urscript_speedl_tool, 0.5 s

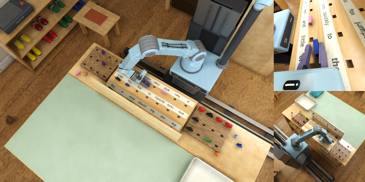R -15 1320 568, 76 40 -51, -56 1 -83, 22. Base. Camera 1342, -6 93 37, 100 6 0

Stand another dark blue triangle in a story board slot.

speedl(in_tool([0.043, 0.004, -0.018, 0.00, 0.00, 0.00]), a=5)
rq_move(176)
set_base([0.000, 0.000, 0.000])
